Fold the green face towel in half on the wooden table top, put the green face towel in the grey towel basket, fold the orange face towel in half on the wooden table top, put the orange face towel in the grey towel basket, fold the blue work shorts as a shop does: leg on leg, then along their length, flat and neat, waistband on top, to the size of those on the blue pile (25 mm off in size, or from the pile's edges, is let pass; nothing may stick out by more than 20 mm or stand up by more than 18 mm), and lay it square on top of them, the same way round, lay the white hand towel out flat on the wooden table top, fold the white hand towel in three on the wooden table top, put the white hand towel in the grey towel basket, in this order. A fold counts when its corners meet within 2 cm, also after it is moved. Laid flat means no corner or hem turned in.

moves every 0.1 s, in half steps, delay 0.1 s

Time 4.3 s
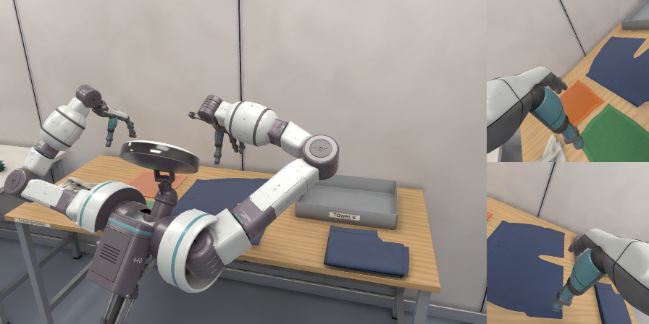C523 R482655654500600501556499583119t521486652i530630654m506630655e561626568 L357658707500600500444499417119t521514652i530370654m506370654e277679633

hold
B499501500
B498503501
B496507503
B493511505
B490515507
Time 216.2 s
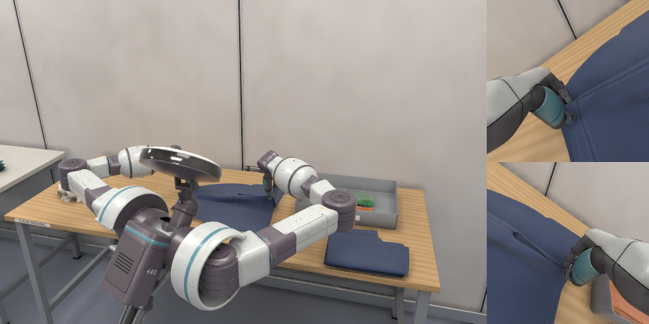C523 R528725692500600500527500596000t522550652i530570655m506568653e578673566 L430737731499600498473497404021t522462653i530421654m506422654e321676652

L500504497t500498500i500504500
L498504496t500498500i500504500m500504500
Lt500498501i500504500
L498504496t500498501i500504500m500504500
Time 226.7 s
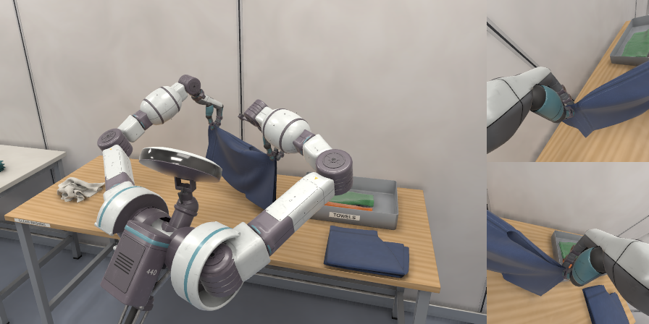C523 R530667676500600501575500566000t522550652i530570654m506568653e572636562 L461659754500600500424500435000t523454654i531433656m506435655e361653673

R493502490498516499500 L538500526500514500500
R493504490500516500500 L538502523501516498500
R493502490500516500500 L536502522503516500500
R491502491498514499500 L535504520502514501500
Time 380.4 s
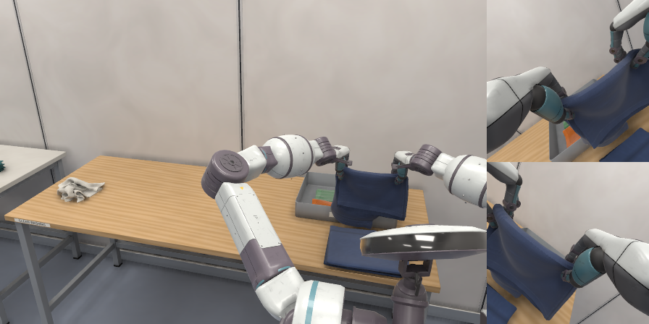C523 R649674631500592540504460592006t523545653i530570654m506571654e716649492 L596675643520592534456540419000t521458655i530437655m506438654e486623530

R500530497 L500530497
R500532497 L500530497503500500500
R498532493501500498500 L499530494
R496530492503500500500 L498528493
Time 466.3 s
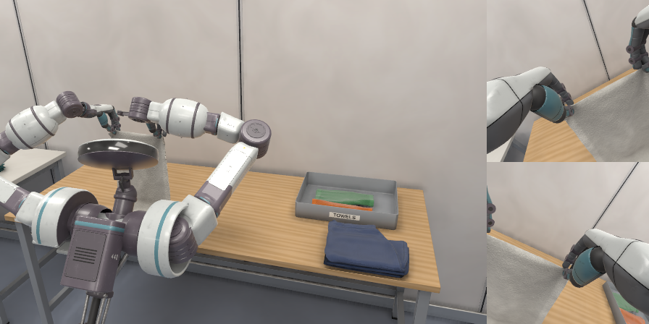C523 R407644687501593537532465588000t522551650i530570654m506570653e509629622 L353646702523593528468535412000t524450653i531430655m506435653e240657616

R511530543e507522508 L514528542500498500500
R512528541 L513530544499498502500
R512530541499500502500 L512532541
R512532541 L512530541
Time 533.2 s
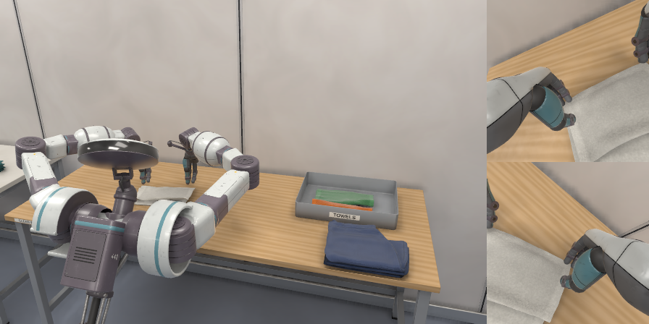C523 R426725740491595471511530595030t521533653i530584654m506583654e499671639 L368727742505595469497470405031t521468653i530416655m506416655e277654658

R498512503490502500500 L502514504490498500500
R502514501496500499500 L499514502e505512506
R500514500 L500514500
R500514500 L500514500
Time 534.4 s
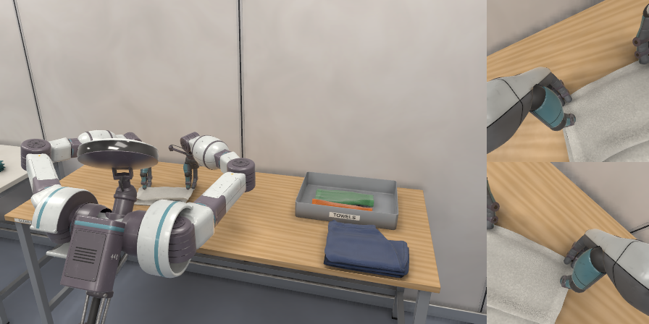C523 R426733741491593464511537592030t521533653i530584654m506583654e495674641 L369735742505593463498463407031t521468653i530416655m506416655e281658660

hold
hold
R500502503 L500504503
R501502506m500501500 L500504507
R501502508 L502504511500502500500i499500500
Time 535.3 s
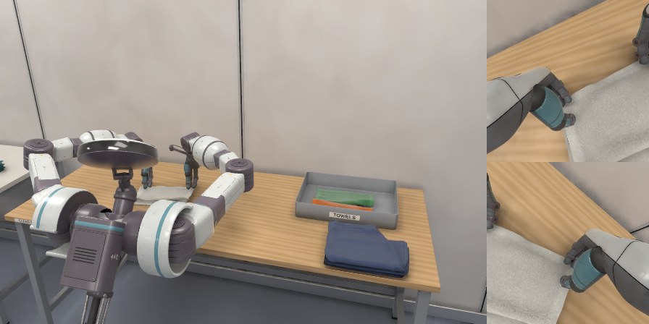C523 R426734743490593464512537592030t521533653i530583655m506583654e494675642 L369736746504593463497463407029t521468653i529418654m506418654e283658662

R502504511i500501500 L503502520m500497501
R502504511501502498500i500502500m500502500 L504504518501502498500i501497501m500497501
R503504512501502498500 L504504518501502498500m500497501
R502502511 L503504520502504501500m500497501
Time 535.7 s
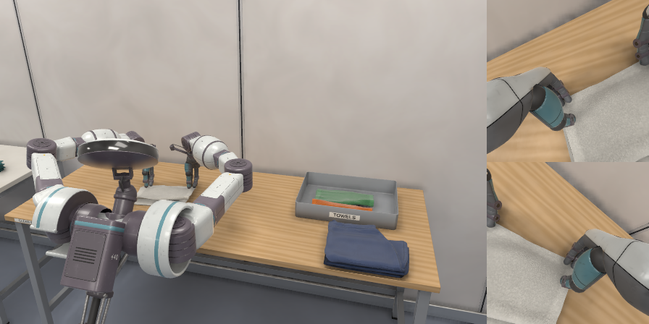C523 R427734745490593465512536592029t521533653i530582655m506583654e492675643 L370736749503593463495464407030t521468653i529417655m506417654e285658663

R502504511i500503500m500502501 L503504520502504501500e511508505
R502504511502502501500 L503504520i500497500e508512506
R501504513 L501506518500502500500
R501504513 L501504518500504500500
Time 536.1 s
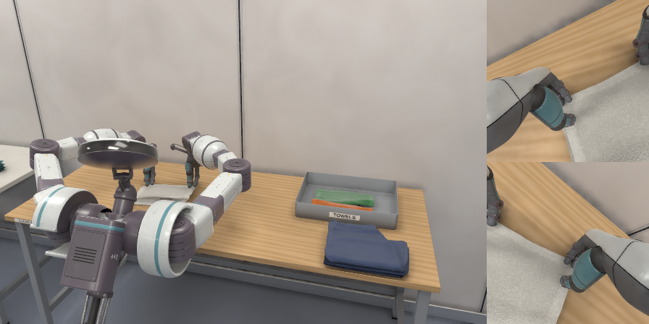C523 R427734747490593466513535593030t521533653i530583654m506583654e491675643 L370736753502593464493465407031t521468653i530417654m506416654e287659665

R502504514 L503504520501504498500
R503504512501502498500 L503504520m500497502
R502504511 L504504518500502500500
R500504510 L503506517502504501500
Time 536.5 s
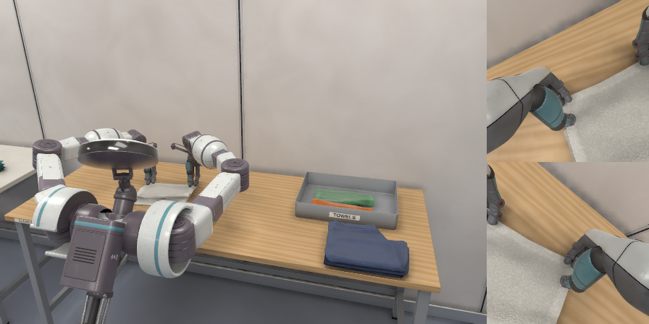C523 R427734749490594466514535593030t521533653i530584654m506583654e489676644 L371736756502594465491465407031t521468653i530416654m506416654e290660666

R502504511 L501506516i500498501
R501504508m500503501 L501506513
R501504506502500501500 L501506508
L501506506
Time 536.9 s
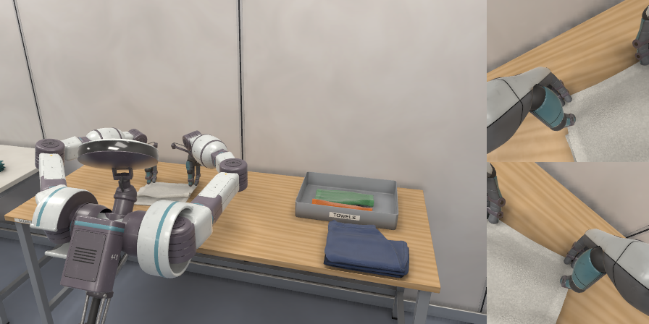C523 R428734751490594467515534593030t521533653i530584654m506583655e487676645 L371736759501594466489466407031t521468653i530416655m506417655e292660667

Ri499502501
Lm500496500
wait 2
R500506500503500500500i501501500 L500506500503502500500i500498500
R498506499506500499500 L501506498507502498500m500498501
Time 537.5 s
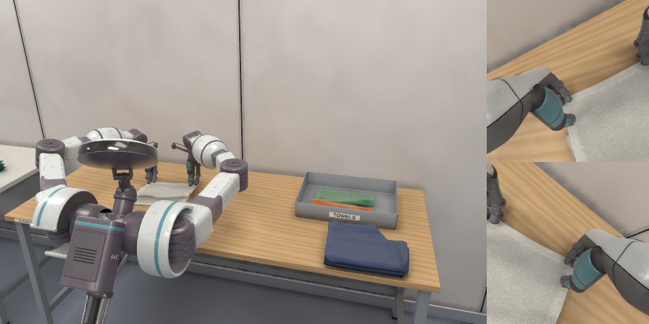C523 R428734751489594468514534593031t521533653i529584655m506584655e488676644 L371736760501594466489466407031t521468653i530416655m506416654e292660667

R500506497510500497500m500502500e521494491 L500506497511500498500
R498506496514502498500 L498506496514500498500
R499506494517502497500m500502500 L498508496516502499500
R499508494517500497500 L498508496517502497500
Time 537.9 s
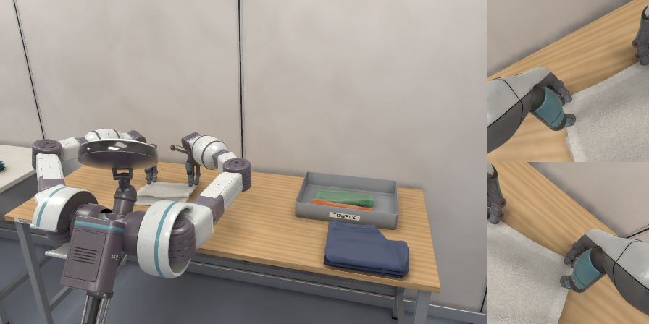C523 R428734751491596474516527595031t521533653i530584655m506584654e492675643 L371736759502596473488473404031t521468653i530416654m506416654e289660666

R500508497517500497500m500501501 L500508497517502497500m500498501
R500508497516500499500i500501500 L498508496515500496500
R500508497516500499500 L498508496515500496500m500499501
R500508497514500498500m500501501e520494490 L498508496517502497500
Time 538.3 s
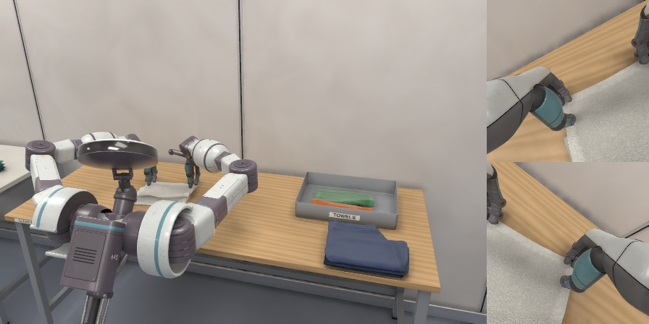C523 R428735751492599485516516597031t521533653i530584655m506584654e498675640 L371737759503599483487484402032t521468653i530416655m506416654e283660662

R498508496515502496500 L498508496517502497500i500499500
R498508496515502496500i500501501 L500508497517502497500m500499501
R501510496514500498500t501500500 L500510497514500498500
R500510497511500498500 L500508497511500498500i500500501
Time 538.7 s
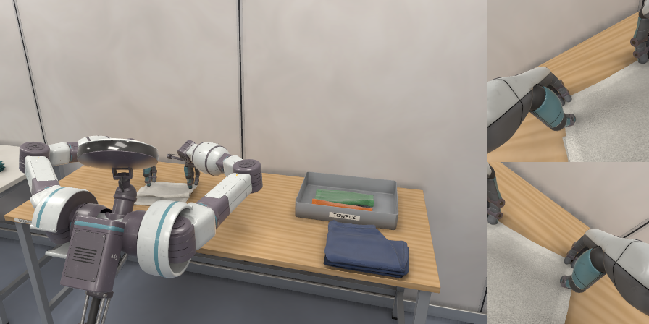C523 R427735751495600498517503598031t521533653i530584655m506584655e502674638 L371737759505600497485498401031t521468653i530416654m506416655e278661660

R500510497510500500500t501499500 L500508497508502499500
L498510499507502498500t501500500i500501500
R500508500503500500500
hold
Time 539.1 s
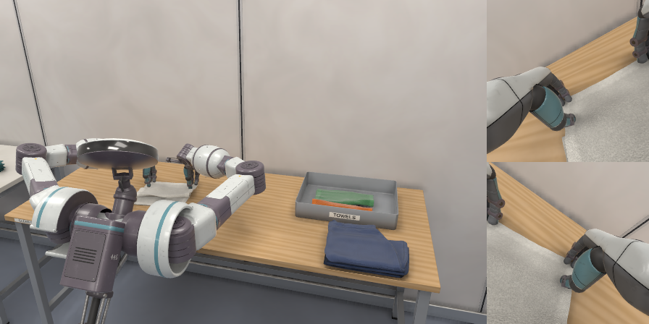C523 R428736750495600505517496598030t521534653i530584655m506584655e505675636 L371737758506600504485505401031t521467653i530416655m506416655e276661658

Ri500499499 L500510503
Rt501498501m499500500
Rt500499501i500498500m500498500 Lt501499501i500502500m500502500
Rt500501500i500497499m500498499 L500510500t501498500m500502499
R498510499t500506499i500494499m500497499 Lt501493499i500506499m500504499
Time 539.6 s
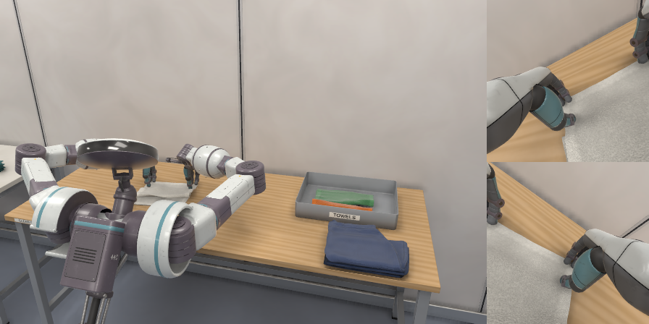C523 R428736750496600505517495598030t521533653i530583655m506583655e505675636 L371737758506600504485505401030t521467653i530417655m506416655e276661658

Rt501512497i500491498m500495498 L498510499t501487497i500509498m500506498
R500508497t501513497i500492498m500495499 L498510499t501486497i500509498
R500508497i500494499 Lm500505498
Rt500506499i500496499m500497500 L501506498t501493498i500504499m500503499
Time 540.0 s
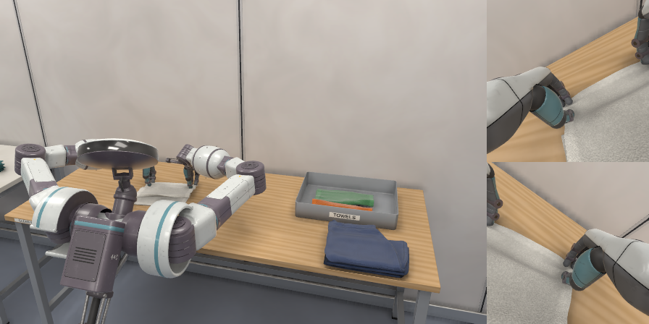C523 R427736750496600505517496598012t522544651i530574653m506578653e505675636 L370738758506600504485505401011t522456651i530426653m506422653e275662657

R498506496t500504499i500497499 L501506496i500503499m500503500
Ri500497500m500497500
Rt500504500i500497500m500497500 L500506497t500497500i500502500
R500506497t500503500m500497500 Li500503500m500502500
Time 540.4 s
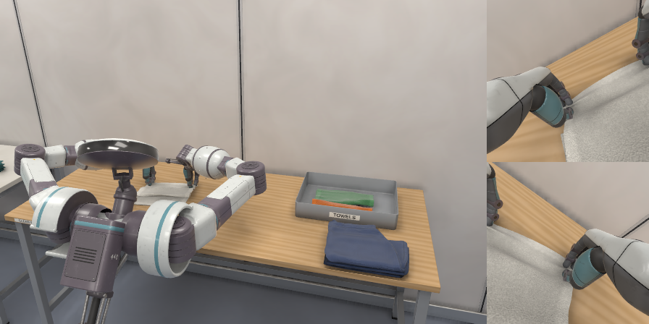C523 R427736749496600506517495598006t522548650i530571652m506576653e506675636 L370738757506600504485505401004t523452650i530428652m506425653e275662657

R498506496t500504499i500497499m500497499 L500504497t500497500
R498506496t500504499i500496499m500496500 L501506496t500496499i500504499m500503500
R498506496 Li500504499
Rt501504499 L500506497i500505499m500503500
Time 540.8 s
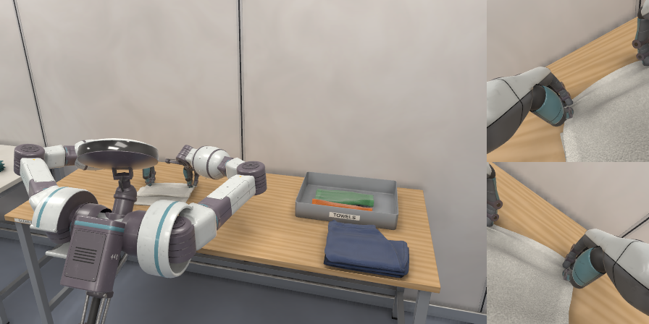C523 R427736749496600506517495598002t522549650i530570652m506573652e506675636 L370738757506600504485505401003t522451650i530429653m506427653e274662657

R500506497t501505499i499496499m500498500 L498506496t500495499
R501506496 L498506496
R499506494i500495499m500498500 Li499505499m500502500
Rt501505499i500495499 L500508497t500494498m500503499
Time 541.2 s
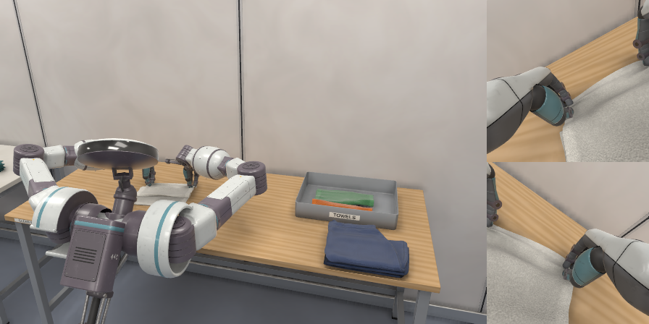C523 R427736748496600506517495598000t522550651i529569653m506571653e506675636 L370738756506600505485506401002t522451651i530429653m506428653e274662657

Rm500497500 Li500506498
Rt501506498i500494498 Lt501493498i500506498m500503499
Rt501507498
Rm500497499
hold
Ri499494498
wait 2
R498502499i500493498 L498502499
R498498499m501497499 L498498499e495502496
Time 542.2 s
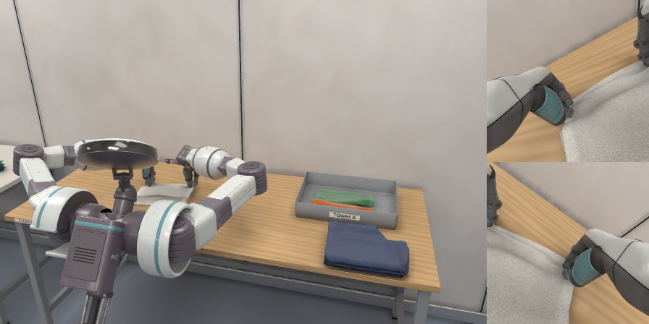C523 R427736748496600506517495598000t522550651i529569653m505570653e506675636 L370738756506600505485506401001t522451651i530430653m506429653e274662657

R500490497t501508498 L500490497m500503499e495500496
R500482497 L500484497e497498498
R500476497 L500478497e497494498
R500478497i500492498m500498500 L500478497
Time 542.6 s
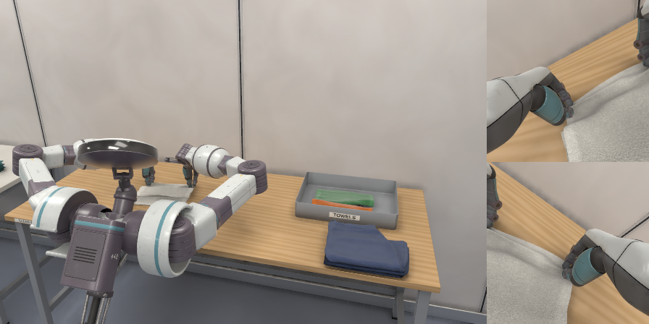C523 R427733747496600505517495598000t522550652i530568654m506568653e507674635 L370736755506600504485505401001t522451651i530430653m506429653e273661656

R500480497t500508497 L500476497
R501480496m500498500e500482500 L500478497
R501480496t501509497i499492497m500498500 L499478494
R499478494 L499480494
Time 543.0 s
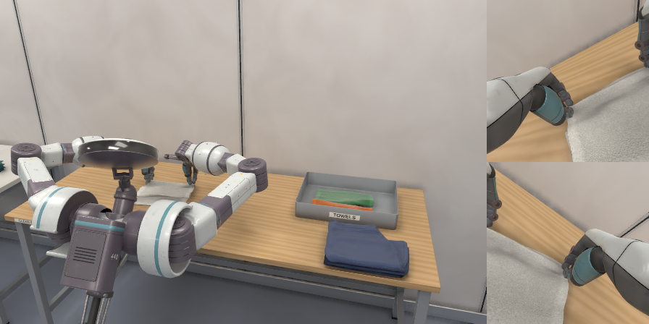C523 R427729746496600505517495598000t521553651i530566654m506566653e507672635 L370731755506600504485505401001t522451651i530430653m506429653e272660655

R498480493 L499478494
R498480493t500494503i500501501m500502502 L499480494
R499482492t500497503i500498501m500498502 L499478494
R499480492t500499502m500498501 L500480493
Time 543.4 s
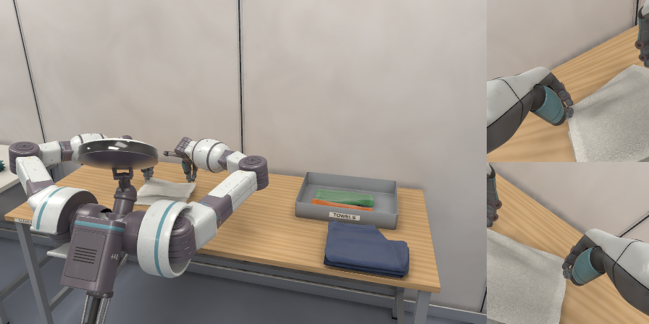C523 R426725745496600505517495598000t521551652i530567654m506566654e508669634 L370727753506600504485505401001t522451651i530430653m506429653e272658654

R499482492i500498499m500499499 L500482493
R498484493t501508498i500494498m500497499 L498484493
R498490496t502511496i500492497m500497498 L498490496
Rt501507498i500494499m500498500
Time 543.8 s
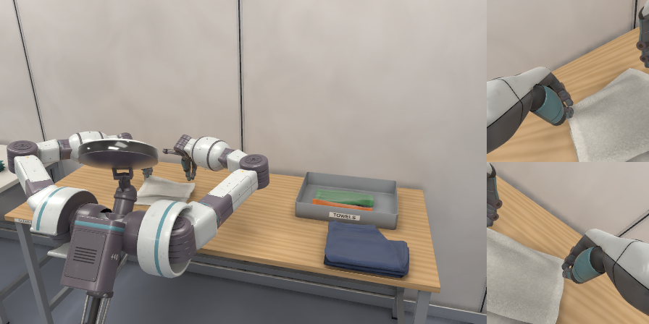C523 R426721743496600505517495598000t521551653i530565655m506564654e509668634 L370723752506600504485505401001t522451651i530430653m506429653e271657653

Rt501502499i500498499m499500500 Li500507498
Ri499497499
R500500500t501502499i500499499 L500500500
Ri500498499 Lt500492498m500503499
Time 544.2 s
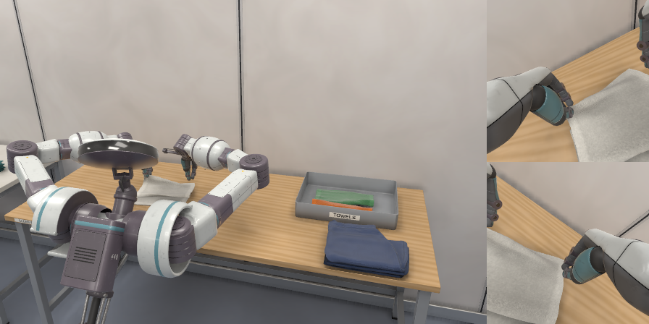C523 R426721743496600505517496598000t521550653i530565655m505563654e509667634 L370723752506600504485505401001t522451651i530430654m506430653e271656653

Rt501503499m501500500
R498500503500498500500
R498502506 Lm500504499
R497504510500496500500t501501500i499500500m500502500 L500502500500498500500t500492497i500508497
R495506514499494502500t500499500i500501500m500503500
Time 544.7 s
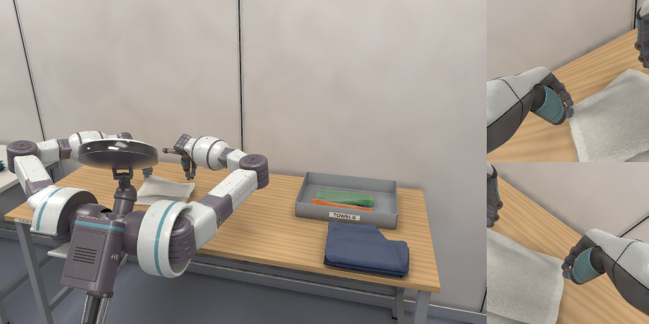C523 R426721744496600505516496599000t521550653i530565655m506563654e508667634 L370723752506600504485505401001t523451652i530430654m505430654e271656653

R494506515499492502500t500494500i500506500m500507500 L502502501
R495508514500492503500t500498500i500502500m500503500 L500502503501498498500m501503499
R496508512502492501500t501496500i500505500m500505500
R497508510500492500500i500502500 L500504500498498499500
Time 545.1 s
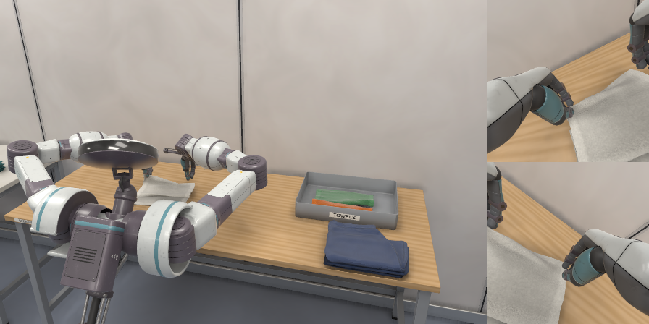C523 R425722747494600504511496599002t521547653i530569655m506569654e507669635 L370723752507600505486505401000t523451652i530430654m505430654e271656653

R496508509499492502500t501495500i500505500m500506500 L500504500498498499500t500491497
R499510509499492502500t500498500i500502500m500502500
R500510507500494500500t500495500i500504500m500504500 L500502500500498500500
R498508506502494501500t500498500i500502500m500501500 L502502501
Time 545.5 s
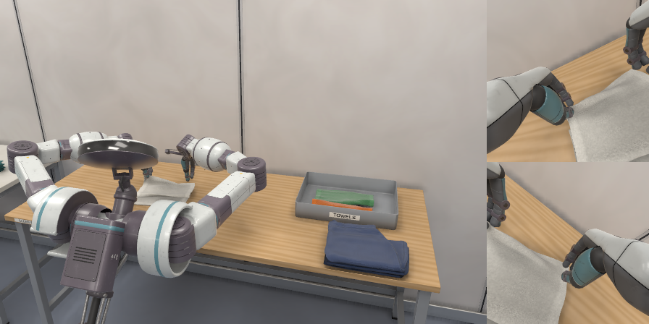C523 R424724749494600503505497600009t521543653i530573655m506573654e506671636 L370724752507600504487505401001t523451652i530430654m506430654e271657653

R496510505t500495500i500505500m500505500 L502504501501498498500
R499512504500496500500t500498500i500502500m500502500 L500506503501498498500
R499512504t500495500i500505500m500505500 L499506502
R499514504500498500500t500498500i500502500m500502500 L499506502500498500500
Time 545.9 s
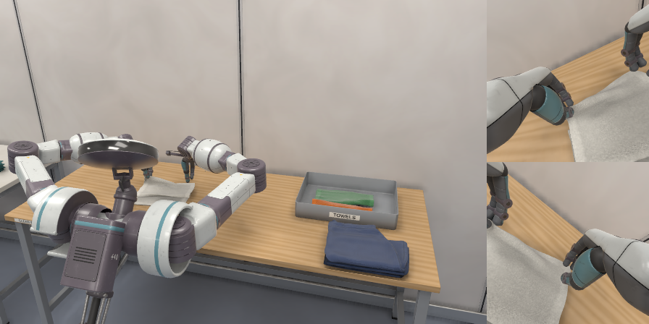C523 R424726750494600504502496600017t521539653i530576655m506577654e506673636 L370725753508600505489505401001t523451652i530430654m506430654e271657653

R499514504500498500500t500495500i500505500m500505500 L499506502498498499500
R499514504500496500500t500498500i500502500m500502500e501504498 L500508503498498499500
R500514503t500495500i500505500m500504500e500502500 L500508503501498498500
R499516502500496500500t500498500i500502500m500501500e501506498 L500508503501498498500
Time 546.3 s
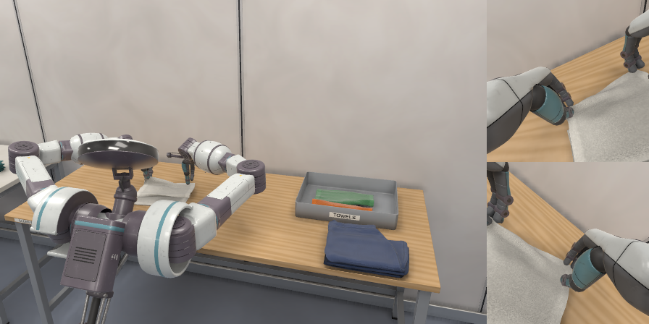C523 R424729751493600504500496600025t521535653i530581655m506581654e505674636 L370726753509600504490505401001t523451652i530430654m506430654e271657654

R500514500t500495500i500505500m500505500e500508500 L499506502
R500514500t500494500i500506500m500506500e500508500 L500506500500498500500
R500514500e500508500 L500506500
R500514500e499506502 L502506501500498500500
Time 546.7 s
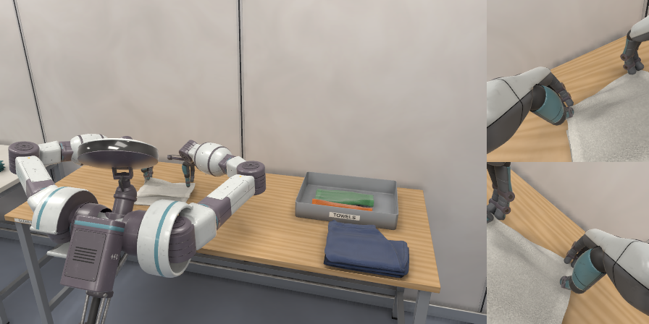C523 R424732751494600503498497600037t521530653i530587655m506587654e505675636 L370727753509599505492506400001t523451652i530430654m506430654e271658654

R500514500 L500506503
R500514500 L500506503500498500500
R500512500
R500512500 L500504500
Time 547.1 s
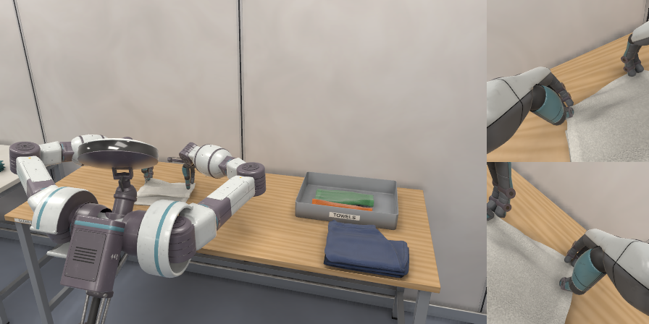C523 R424735751493600503498496600041t521528653i530589655m506588654e505677636 L370728754509599505493505400001t523451652i530430654m506430654e272658654

R500512500
R500512500t501499501
L500502503
hold
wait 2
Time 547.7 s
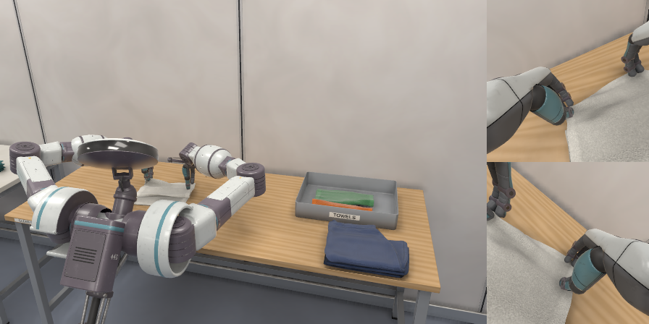C523 R424735751493600503498497600040t521528653i530589655m506588654e505677636 L370729754509599505493506400001t523451652i530430654m506430654e272658655

Rt501498500
L502502501
hold
R500512500502500501500 L502504501
Rt501498501
hold
Rt501497501
hold
R499512502497500498500
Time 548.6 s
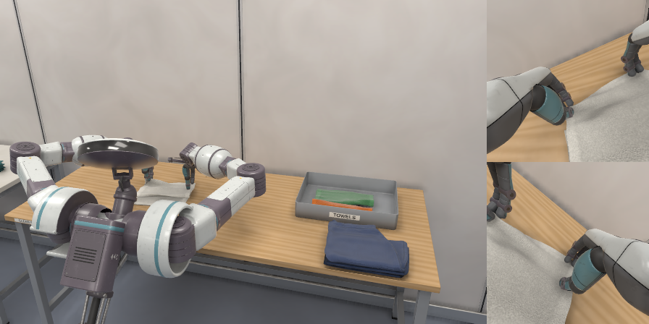C523 R424735751493600503498497600040t521528653i530589655m506588654e505678636 L370729754509599505493506400001t523451652i530430654m506430654e272658655

R499510502492500497500
R498510503490500497500
R499508502491500499500t501496500
Rm500501501
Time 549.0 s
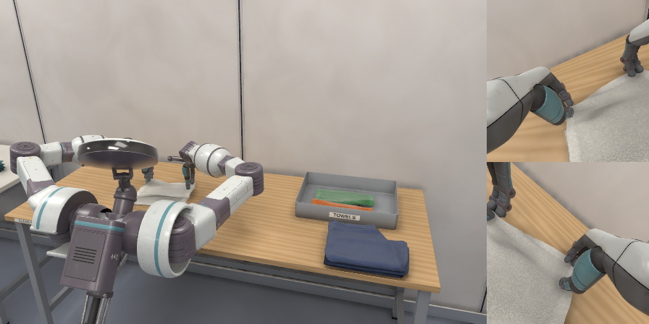C523 R423735751494600498498502600041t521528653i530589655m506588654e503677638 L370729754509599505493506400001t523451652i530430654m506430654e272658655

R500508500498500499500
hold
hold
R500508497t500501500i500499500m500499501
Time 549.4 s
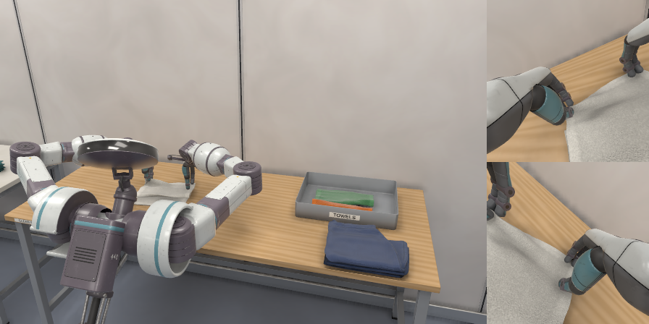C523 R423735751495600496498504600043t522526653i530589654m506588654e502677638 L370729754509599505493506400001t523451652i530430654m506430654e272658655

Rt499502500m500500501
R501508496t500508499i500495499m500498500
R501510496t500513498i500492499m500496499
R501510496t501514497i500491498m500495498
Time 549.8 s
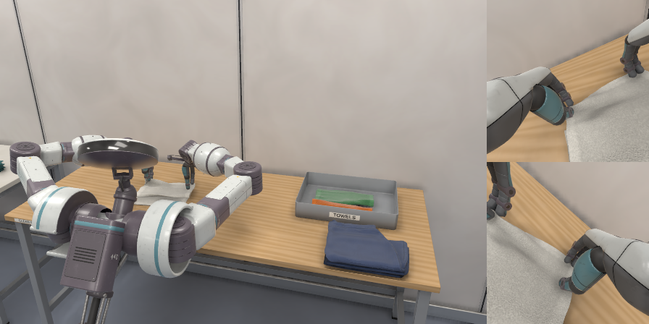C523 R423735751495600496498504600037t522529653i530586654m506587654e502677638 L370729754509599505493506400001t523451652i530430654m506430654e272658655

R501508496497500500500t501511498i500493499m500496499
R501508496t500508499i500495499m500496500
hold
R500506497t500505499i500497499m500497500
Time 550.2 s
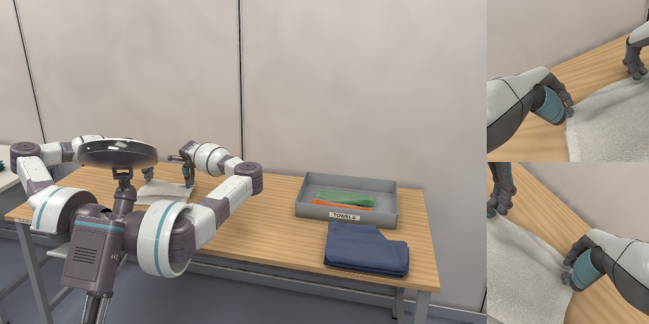C523 R424736750495600495498504600018t523541651i530578653m506581653e502677638 L370729754509599505493506400001t523451652i530430654m506430654e272658655

R501508496t500505499i500496500m500497500
R501508496m500497500
Ri500497500
R501506498497500500500t500504499i499497499m500497500
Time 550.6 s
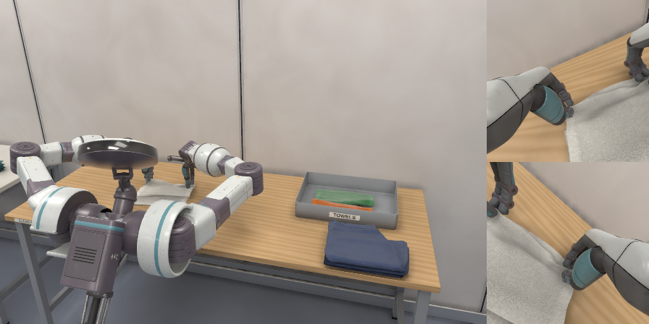C523 R423736749495600495498504600010t522545650i530574653m506578652e503677638 L370729754509599505493506400001t523451652i530430654m506430654e272658655

R501508496i499497499
hold
R501506496498502499500t500503500i500498500m500499501
Rm500499501
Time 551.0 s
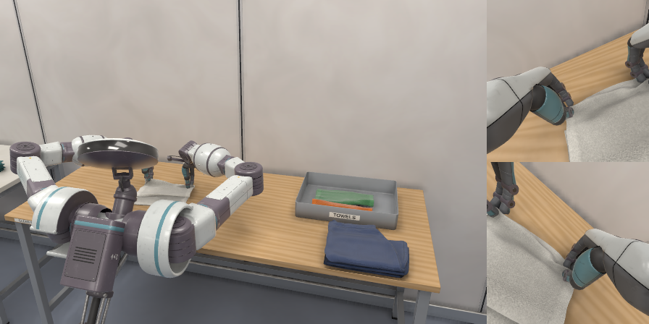C523 R423736749495600495498505600006t522548650i529572652m506576652e503677637 L370729754509599505493506400001t523451652i530430654m506430654e272658655

R501508496i500497500m500498501
Rt500504499i500496499m500497500
R502508494497500500500
Rt500505499i500495499m500497500
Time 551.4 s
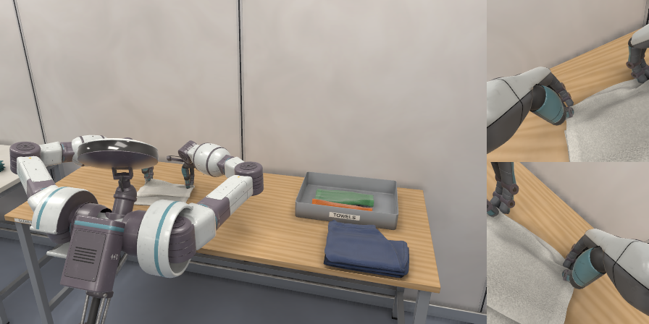C523 R423736748495600494498506600005t522548650i529572653m506574653e503677637 L370729754509599505493506400001t523451652i530430654m506430654e272658655

R501508496
hold
Rt501506499i500495499m500497500
R501510498
Rt500507498i500494498m500497499
Rt500508498i500493498m500497499
Rm500497499
hold
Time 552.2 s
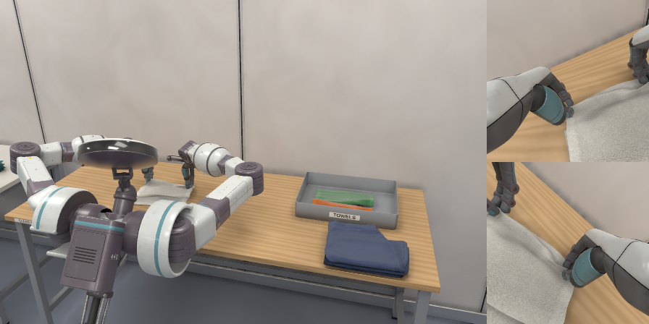C523 R423736747495600494498506600003t522548651i529571653m506572653e503677637 L370729754509599505493506400001t523451652i530430654m506430654e272658655

Rm500497500
Rt500508497i500492498
R501508498
R501504498t500509497m500497499e499494502
R501500498e500490500 L502500501
R501492498 L500498500
R501486498i500492497 L500496500
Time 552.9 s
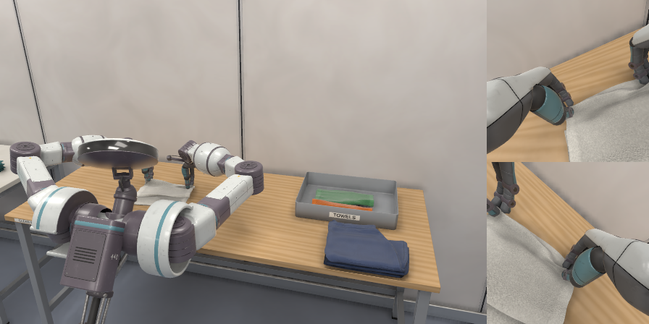C523 R423736747495600493498507600002t522548652i530570654m506569653e503675637 L370729754509599505493506400001t523451652i530430654m506430654e272658655

R500482497
R500480497503502500500 L500496500
R500480497506504499500 L500496500
R501482496507506500500 L500494497502502501500
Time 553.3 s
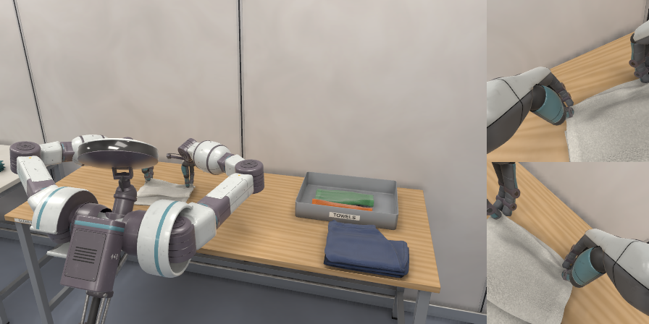C523 R423732747495600494499506600002t522548652i530570654m506570653e504674637 L370729754509599505493506400001t523451652i530430654m506430654e272658655

R499484494504506501500 L500494497
R499484494504504501500 L500492497503502500500
R498482496504504501500 L500492497503502500500
R499482494506504499500 L498492496
